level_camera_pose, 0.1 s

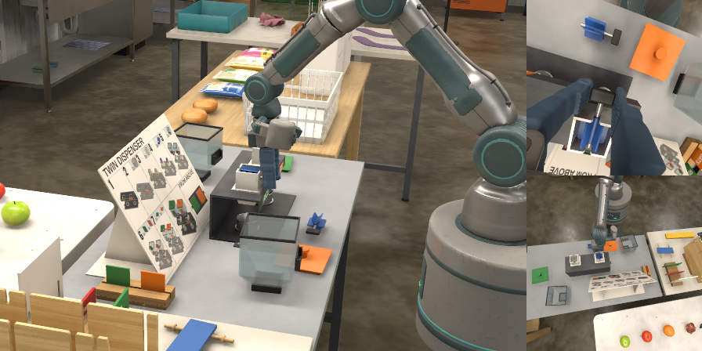R 49 738 1740, 10 99 -2, -22 0 -98, 35. Base. Camera 888, 2 38 92, 100 -4 0
R512685685510599498478500402035 B500500500

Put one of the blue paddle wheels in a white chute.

R512686685510599498478500402025
